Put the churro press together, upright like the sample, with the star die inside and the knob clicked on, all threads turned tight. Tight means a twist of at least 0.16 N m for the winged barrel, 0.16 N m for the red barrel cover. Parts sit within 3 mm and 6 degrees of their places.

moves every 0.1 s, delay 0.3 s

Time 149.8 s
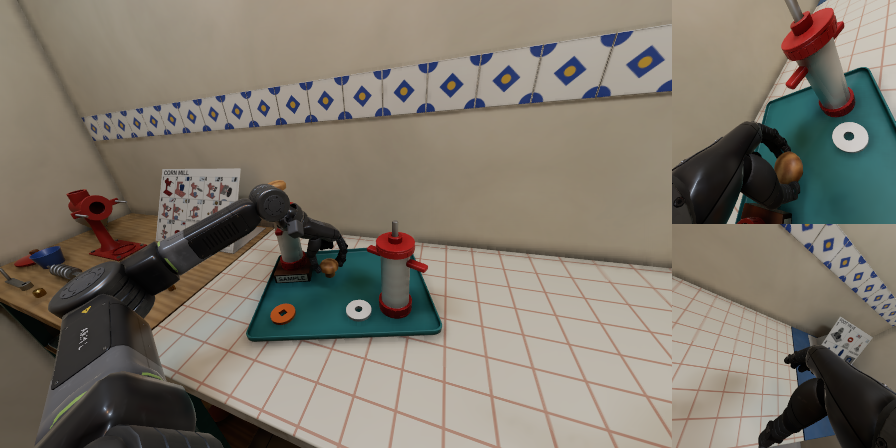C526 R621538268500600500572500569096t515488623i521606624m504606625r487607622l472604602e615536188 L486588378500600501411500454040t515483624i524427626m507427625r490460561l479460555e402559324 E547521

L530455481
L532455480
L533458480r500499499l500499499e526470511
L533458481
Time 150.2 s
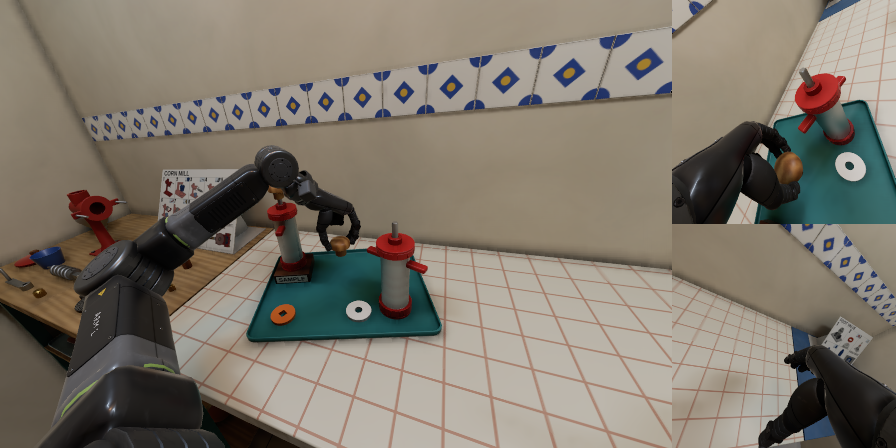C526 R621539268500600499572501569096t515488623i521606624m504606625r487607622l472604602e615536188 L495572374500600500411500454040t515483624i524427625m506427625r490460558l479460553e409553330 E547521

L533458480500499500500
L533461479r499499499
L530468481
L525480484
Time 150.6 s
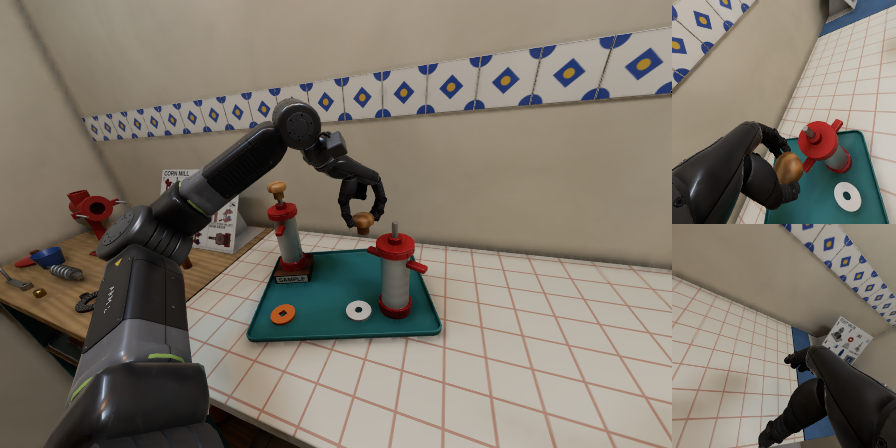C526 R621539268500600499572501569096t515488623i521606624m504606625r487607622l472604602e615536188 L510552365500600500411500454040t515483624i524427625m506427625r490459557l478459551e420541335 E547521

L516493489r500498499
L508501494
L502503497
R499499499 L500503499
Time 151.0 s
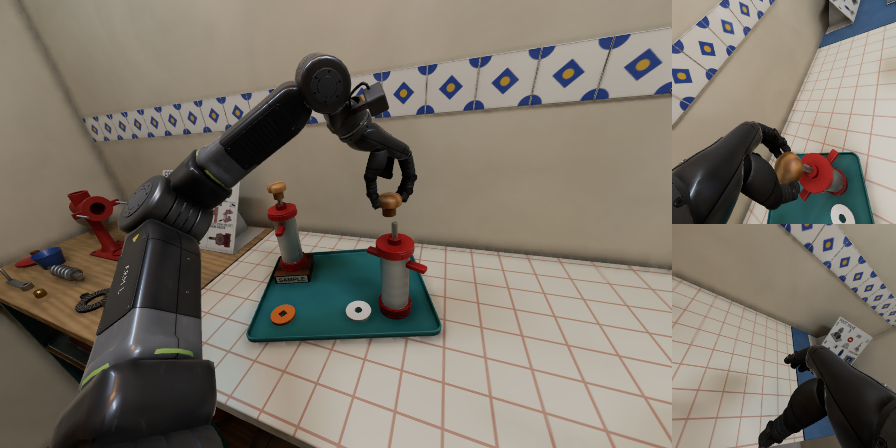C526 R621539268500600500572500569096t515488623i521606624m504606625r487607622l472604602e615536188 L521541359499600500411500454040t515483624i524427625m506427625r490458556l478459551e431531338 E547521

hold
L500500499
hold
hold
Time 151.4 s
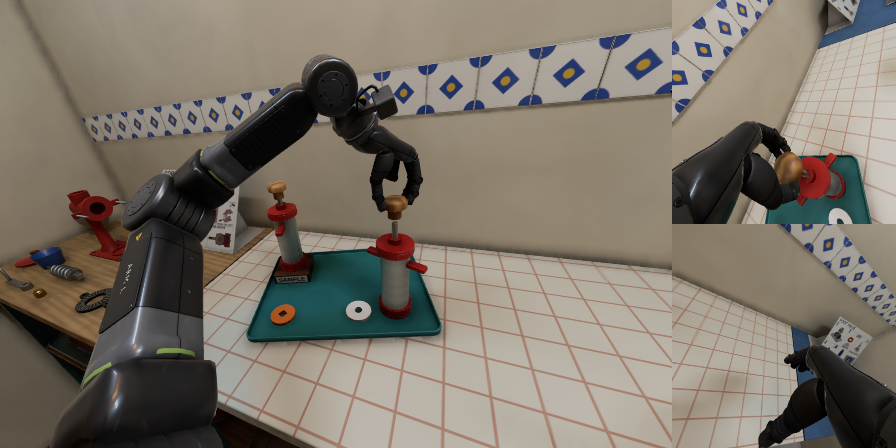C526 R621539268500600500572500569096t515488623i521606624m504606625r487607622l472604602e615536188 L523543358500600500411500454040t515483624i524427625m506427625r490457556l478459551e433530338 E547521

hold
L499500499
L500502500
L500504500
L500503499
L499502499e498499499
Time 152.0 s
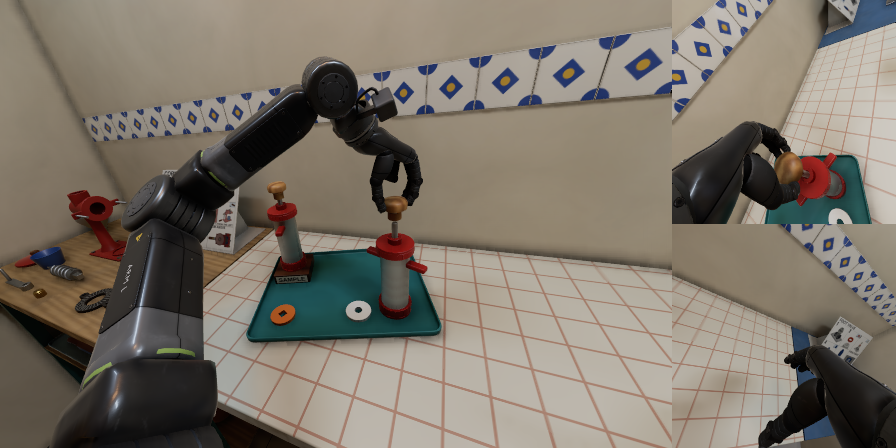C526 R621539268500600500572500569096t515488623i521606624m504606625r487607622l472604602e615536188 L523543358500600500411500454040t515483624i524427625m506427625r490457556l478459551e432531338 E547521

L499501499e498497498
L499501499e499499499
L500501498
hold
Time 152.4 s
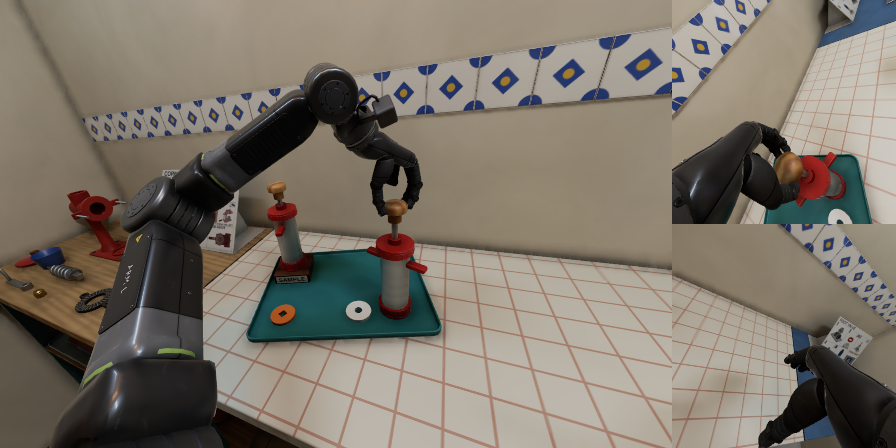C526 R621539268500600500572500569096t515488623i521606624m504606625r487607622l472604602e615536188 L523545358500600500411500454040t515483624i524427625m506427625r490457556l478459551e432531338 E547521

L500500499
L499501499
L499501499
L500501499
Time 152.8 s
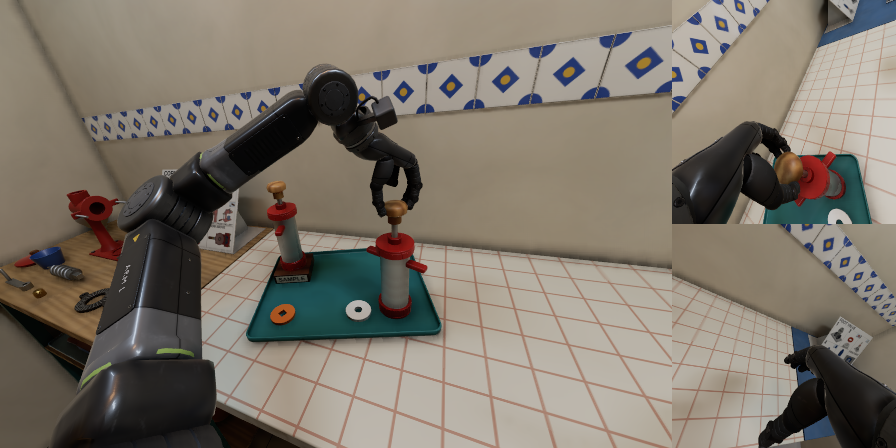C526 R621538268500600500572500569096t515488623i521606624m504606625r487607622l472604602e615536188 L523545358500600500411500454040t515483624i524427625m506427625r490457556l478459551e431531338 E547521

L500502499
L500503499
L499503499
L499503499
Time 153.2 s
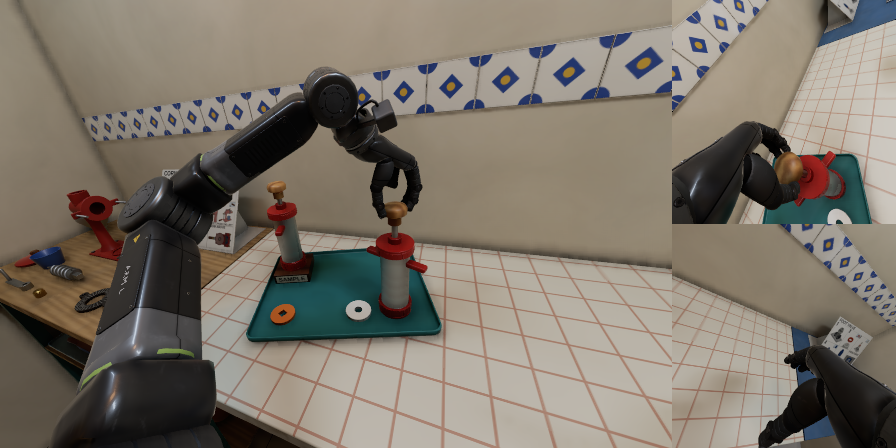C526 R621538268500600500572500569096t515488623i521606624m504606625r487607622l472604602e615536188 L523546358500600500411500454040t515483624i524427625m506427625r490457556l478459551e431531338 E547521

L499503499
L500502498
hold
hold
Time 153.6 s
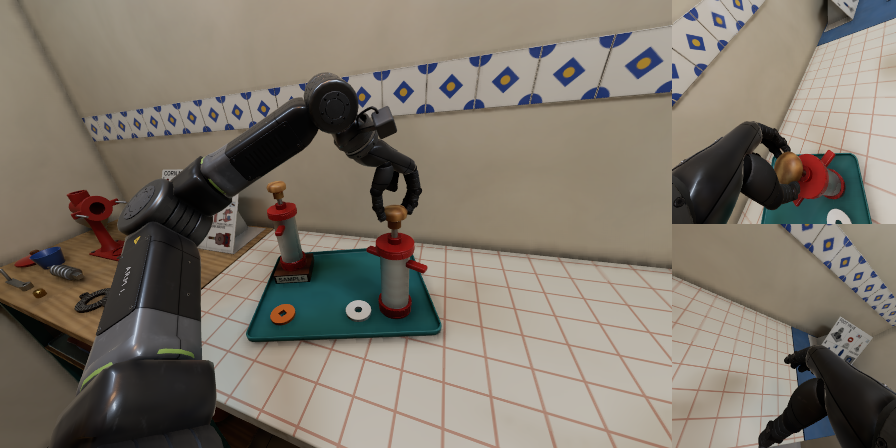C526 R621538268500600500572500569096t515488623i521606624m504606625r487607622l472604602e615536188 L523548358500600500411500454040t515483624i524427625m506427625r490457556l478459551e431532338 E547521

hold
L500498499500499500500t500491499i499504499m500505499
L500498499500498500500t501500500i500501500m500501500
L499499499500497500500t500501500i500499500m500499500
Lt500501500i500498500m500498500
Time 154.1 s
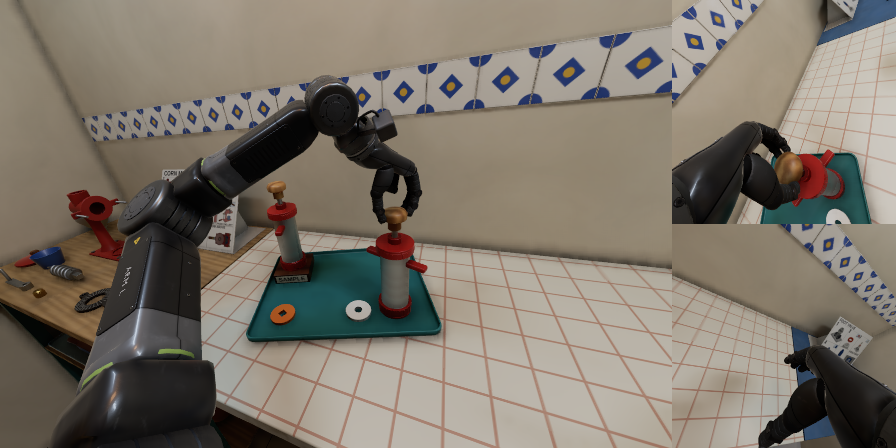C526 R621538268500600500572500569096t515488623i521606624m504606625r487607622l472604602e615536188 L523549358500600500411500454040t515483624i524427625m506427625r490457556l478459551e430532338 E547521

L499499499500498500500t500501500i500497500m500497500
L500497499500498500500t500502500i500497500m500497500
L500489499t500508500i500492500m500491500r500502503l500501502
L501481499501501500500t500506500i500492500r500501503l501502505
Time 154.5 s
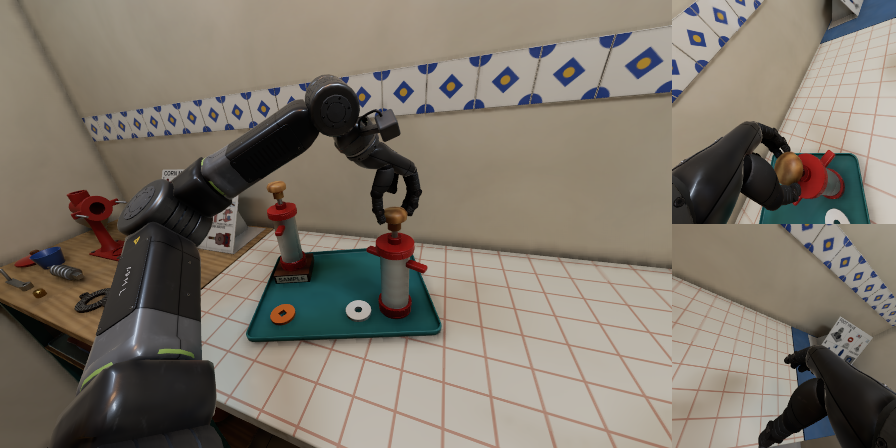C526 R621538268500600500572500569096t515488623i521606624m504606625r487607622l472604602e615536188 L523549358500600500413500451044t515485624i524425625m506426626r490457556l478459551e430532338 E547521

L510480503501503500500t500504500r500502506l500501504
L518485508500503500500r500501503
L520493509500502500500l500500502
L516499507500502500500r500500502
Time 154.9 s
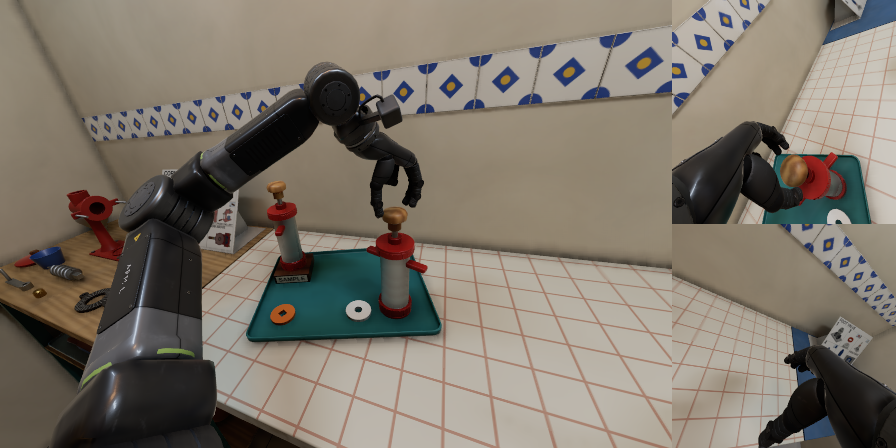C526 R621538268500600500572500569096t515488623i521606624m504606625r487607622l472604602e615536188 L523544358500600500413500451059t515491624i524417625m506417626r490458559l479460554e432531338 E547521

L508500503
Lm501499500r500500502l500500502
Lr500500502
L499499499r500500502
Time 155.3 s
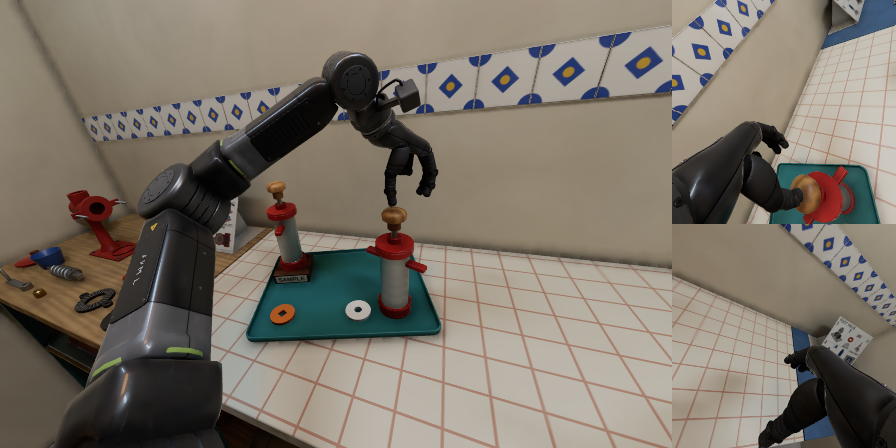C526 R621538268500600500572501569096t515488623i521606624m504606625r487607622l472604602e615536188 L530542362499600500411499454060t515491624i524416625m506416626r490459562l478460557e439527339 E547521

Lr500500502l501500501
hold
Lr500501501
Ll500501501
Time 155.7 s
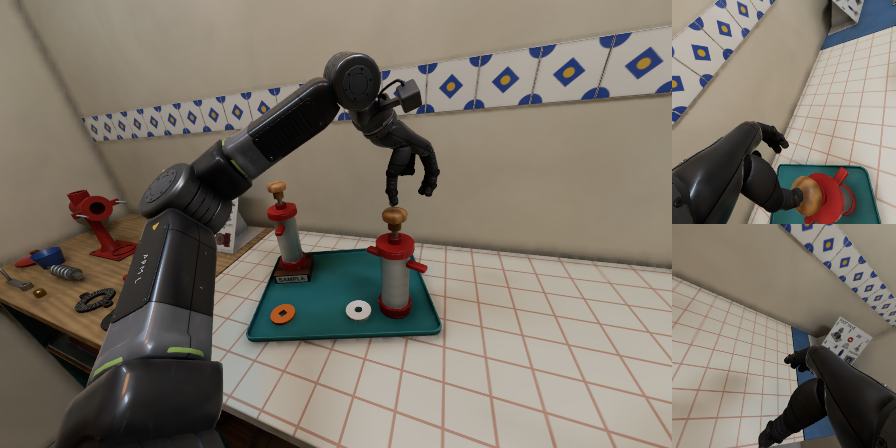C526 R621538268500600500572500569096t515488623i521606624m504606625r487607622l472604602e615536188 L531542362500600500411500454061t515491624i524416625m507415625r490459565l478460558e440527339 E547521

L499499499
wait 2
L500499499
hold
L500500499
L500502499
L499504499e497499499
L499505499
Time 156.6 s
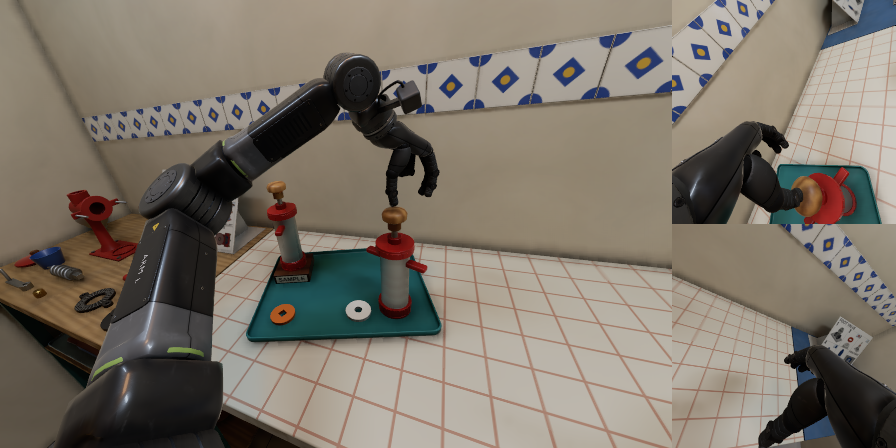C526 R621538268500600500572500569096t515488623i521606624m504606625r487607622l472604602e615536188 L531542362500600500411500454061t515491624i524416625m507415625r490460566l478461560e440528339 E547521

L499504498
L500505498
L500508499t500499500
L500510500
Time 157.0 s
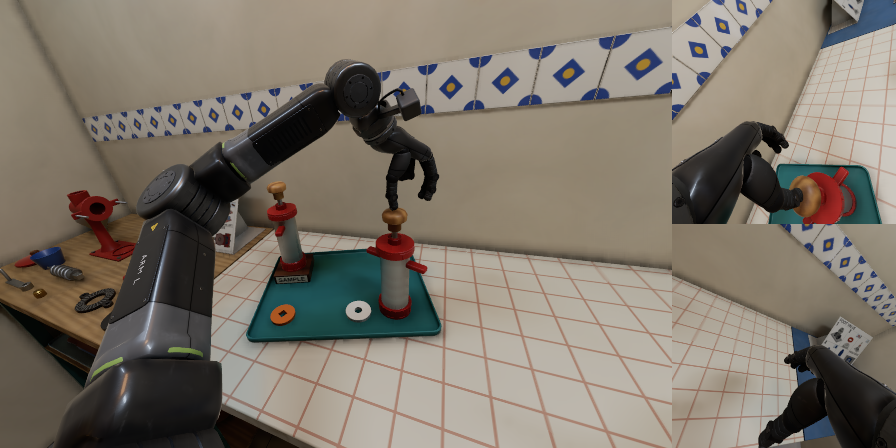C526 R621539268500600500572500570096t515488623i521606624m504606625r487607622l472604602e615536188 L531544362500600500411500454061t515491624i524416625m507415625r490460566l478461560e439528339 E547521

L499511501
L499513501
L499515501t500497501
L499500501t500496501
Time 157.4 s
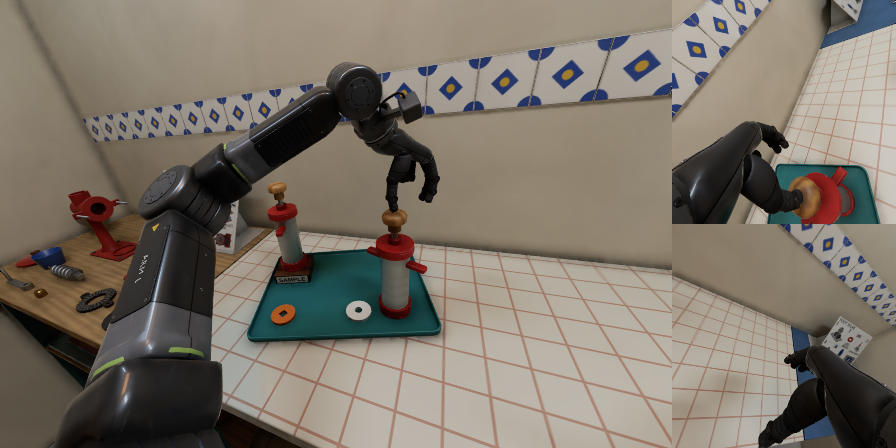C526 R621539268500600500572500569096t515488623i521606624m504606625r487607622l472604602e615536189 L531545363499600500411499454062t515493624i524416625m507415625r490460566l478461560e439528340 E547521

hold
Lt501496501
R499498499
hold
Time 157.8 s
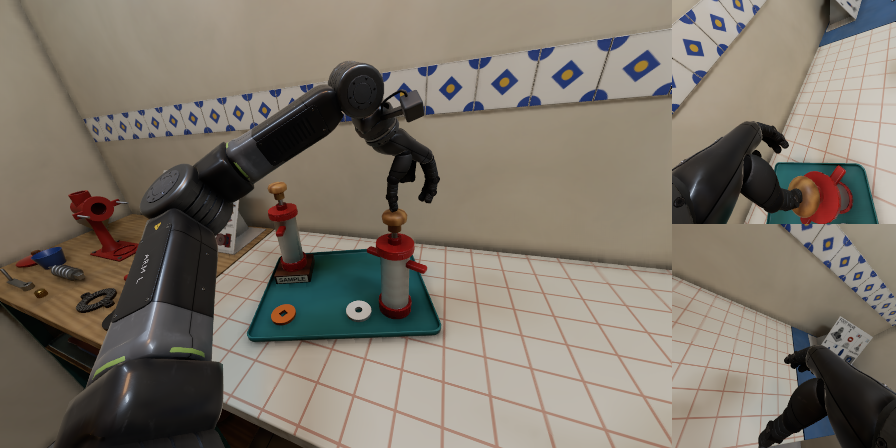C526 R621539268500600500572500569096t515488623i521606624m504606625r487607622l472604602e615536189 L531545362498600499411498454060t514491624i524416625m507415625r490460566l478461560e440528340 E547521

hold
L500496500t501498500
L500490500t501499499
L500483499
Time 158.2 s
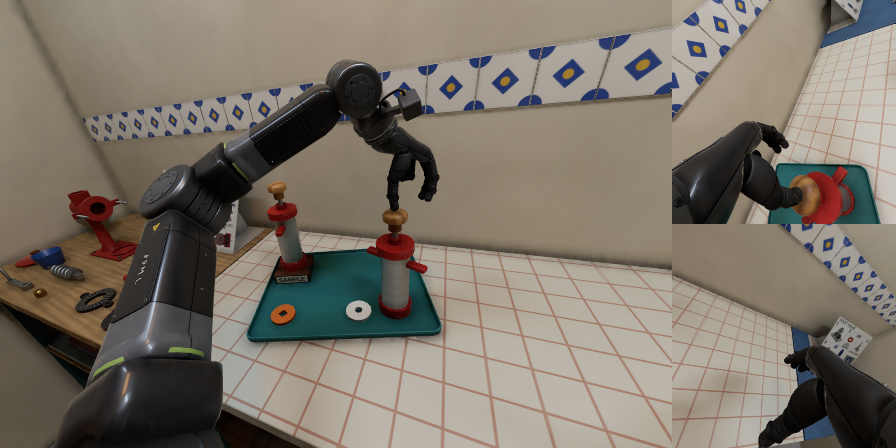C526 R621539268500600500572500569096t515488623i521606624m504606625r487607622l472604602e615536188 L531544362499600500411499454059t515490625i524416625m507415625r490460566l478461560e440528340 E547521

L499482498t500502499
L499488498
Lt499502500
hold
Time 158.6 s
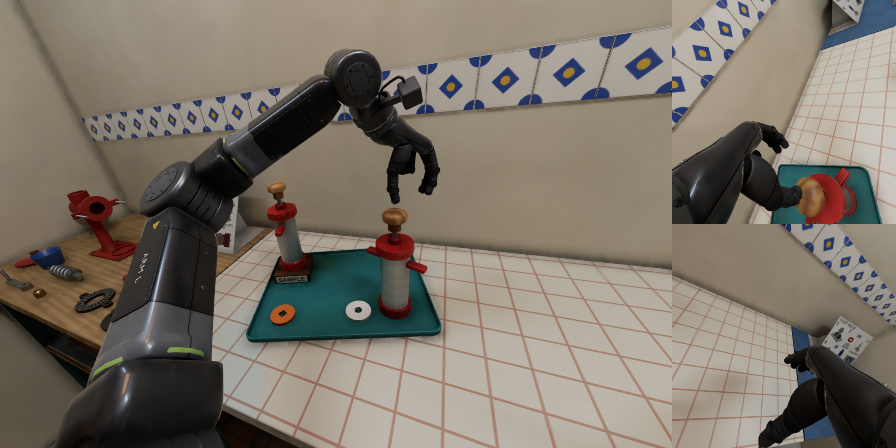C526 R621539268500600500572500569096t515488623i521606624m504606625r487607622l472604602e615536188 L531540362499600500411500454058t516488624i524416625m507415625r490460566l478461560e440527339 E547521

hold
L497489498500496500500t500505500i500495500m500495500
L494480496500492500500t500510500i500490500m500490500
L485475492500487499500t500515500i500485500m500485500
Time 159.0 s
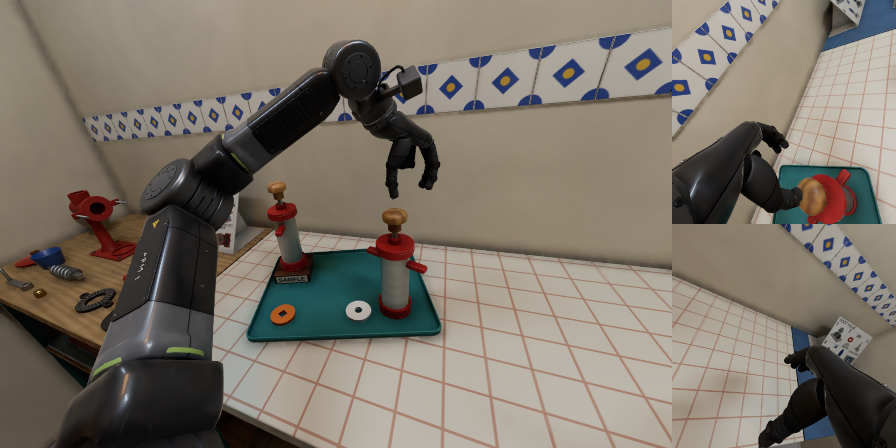C526 R621539268500600500572500569096t515488623i521606624m504606625r487607622l472604602e615536188 L531538363500600500411500454060t515491624i524416625m507415625r490460566l478461560e441526339 E547521

L474477488500485500500t500517499i500487500m500483500e486489491
L465482485501483500500i500492500
L462488484500483500500i500494499
L461492484500483500500
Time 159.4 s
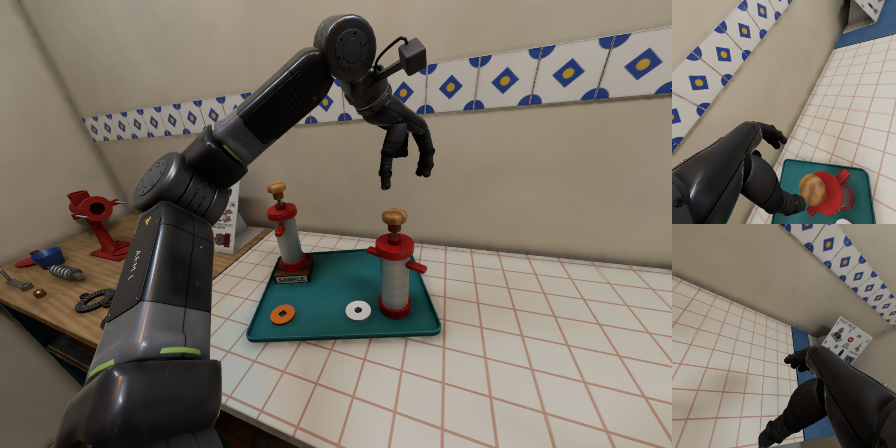C526 R621539268500600500572500569096t515488623i521606624m504606625r487607622l472604602e615536188 L527531361500600500418500442085t515503624i524403625m507403626r490460566l478461560e440523337 E547521

L462493484500483501500t500501500
L463493484500483501500
L465493484500485501500e482501492
L471495487500488500500
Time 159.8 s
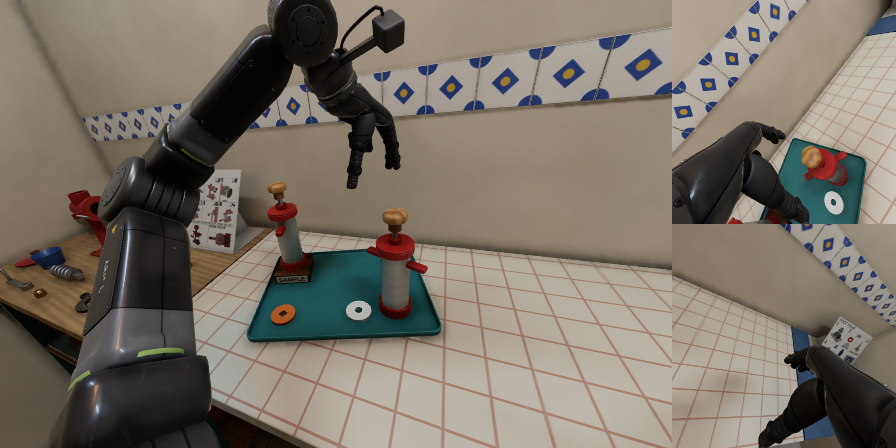C526 R621539268500600500572500569096t515488623i521606624m504606625r487607622l472604602e615536188 L511527355501600500435501424096t515512623i524395625m507394626r490460566l478461560e431522334 E547521

L478496490499491501500
L488498494499495501500
L496498497
hold
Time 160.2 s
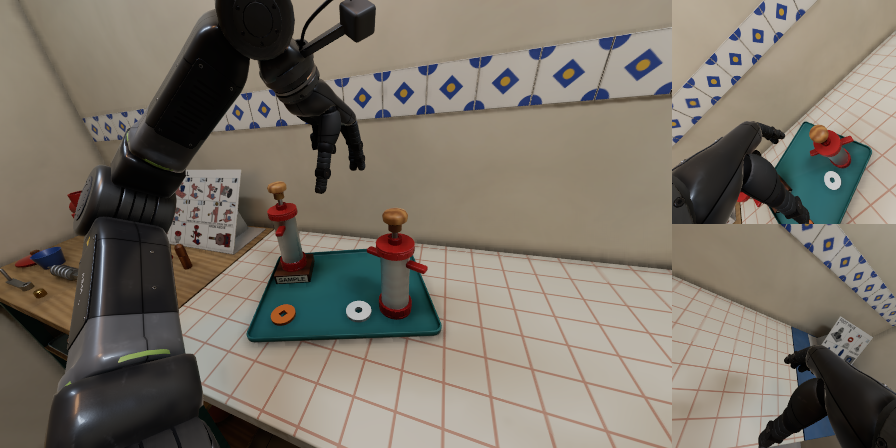C526 R621539268500600500572500569096t515488623i521606624m504606625r487607622l472604602e615536188 L498525349501600501451501413096t515512623i524395624m507394626r490460566l478461560e424524331 E547521

hold
hold
hold
hold
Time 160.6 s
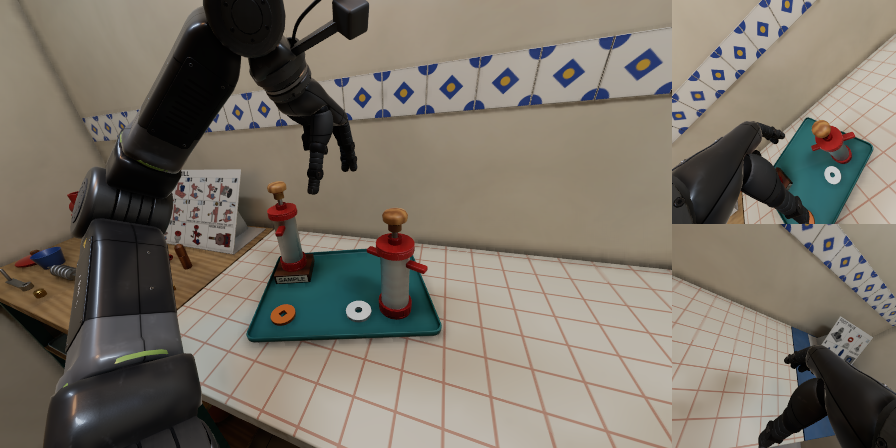C526 R621539268500600500572500569096t515488623i521606624m504606625r487607622l472604602e615536188 L496524348500600500454500411096t515512623i524395624m507394626r490460566l478461560e423524331 E547521

hold
hold
hold
hold
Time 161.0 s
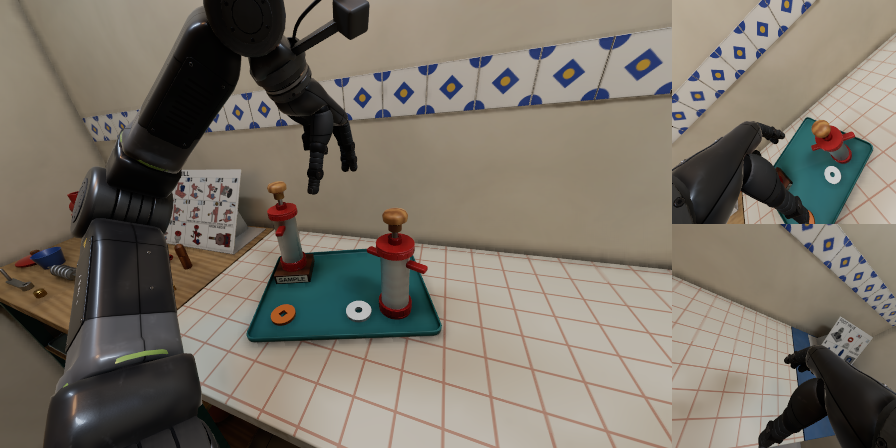C526 R621539268500600500572500569096t515488623i521606624m504606625r487607622l472604602e615536188 L496524348500600500454500411096t515512623i524395624m507394626r490460566l478461560e423524331 E547521

hold
hold
hold
hold
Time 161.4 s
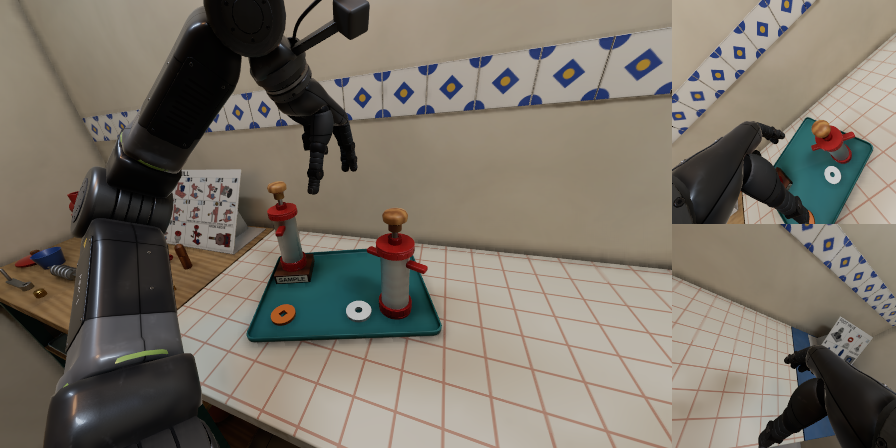C526 R621539268500600500572500569096t515488623i521606624m504606625r487607622l472604602e615536188 L496524348500600500454500411096t515512623i524395624m507394626r490460566l478461560e423524331 E547521

done
